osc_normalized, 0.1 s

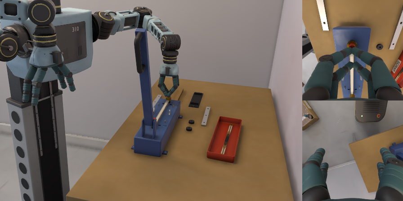R 327 -263 304, 0 0 -100, 0 100 0, 112, tips 19 -66 131, 19 66 131, -19 66 131, -19 -66 131. L 348 350 124, 3 -5 -100, 95 33 2, 0, tips 19 5 131, 19 -8 131, -19 -5 132, -19 7 132. Base. Camera 1034 -813 640, -51 77 -38, 82 57 3

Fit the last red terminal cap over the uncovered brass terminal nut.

[0.000, 0.000, 0.000, 0.000, 0.000, 0.000, -1.00, 0.000, 0.000, 0.000, 0.000, 0.000, 0.000, 0.000, 0.000, 0.000, 0.000, 0.000, 0.000, 0.002, 0.004, 0.035, 0.000, 0.000, 0.000, 1.00, 0.000, 0.014, 0.004, 0.000, -0.014, 0.004, 0.000, -0.014, 0.005, 0.000, 0.010, 0.001, 0.000, 0.000, 0.000]
